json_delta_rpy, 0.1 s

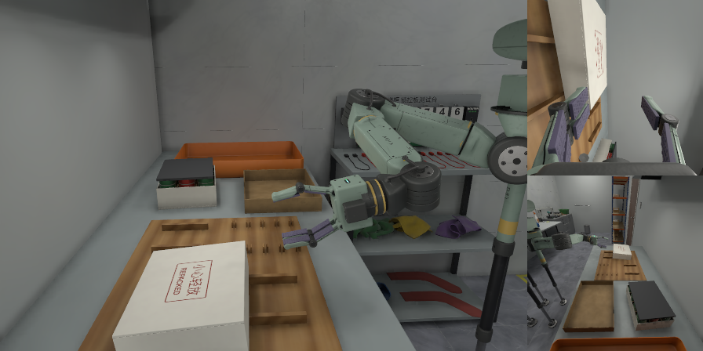R 770 180 164, 97 -1 -22, 22 0 97, 76. Base. Camera 838 803 440, -4 -95 -30, -100 5 -1

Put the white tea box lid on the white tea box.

{"arm": {"position": {"x": 5.9, "y": 16.5, "z": -4.8}, "rotation": {"roll": 0.5, "pitch": 0.2, "yaw": 0.0}}}
